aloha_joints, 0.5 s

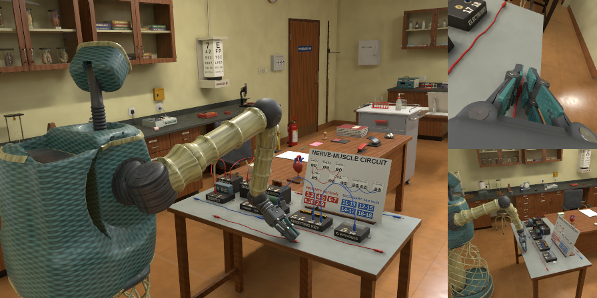R joints 112 9 21 99 -88 -77 -15, 728 -307 32, 2 -81 -59, -100 -2 -1, 11. Torso joints 678. Base. Camera -623 -1144 817, 72 65 -24, 66 -75 -4
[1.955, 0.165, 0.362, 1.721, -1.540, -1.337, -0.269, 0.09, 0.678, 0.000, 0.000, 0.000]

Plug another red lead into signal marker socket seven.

[2.051, 0.244, 0.453, 1.708, -1.422, -1.339, -0.364, 0.00, 0.679, 0.000, 0.000, 0.000]
